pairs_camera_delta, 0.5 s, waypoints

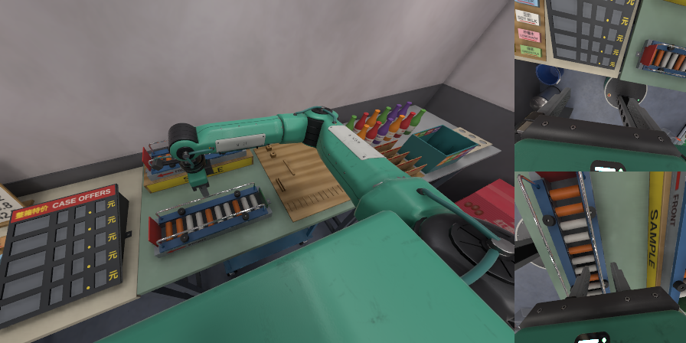R -181 55 585, -2 61 79, -36 -74 56, 40. L -494 159 260, 0 64 77, 93 -29 24, 110. Base. Head -22 50. Camera 1476, 0 -64 -77

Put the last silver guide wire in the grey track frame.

R: position x=+1 y=-53 z=-63 rotation rx=+0.0 ry=+0.1 rz=+0.0 grip=+20 | L: position x=+0 y=+0 z=+0 | base forward=+0 left=+0 turn_left=+0.0 | head pan=+0.1 tilt=+0.0
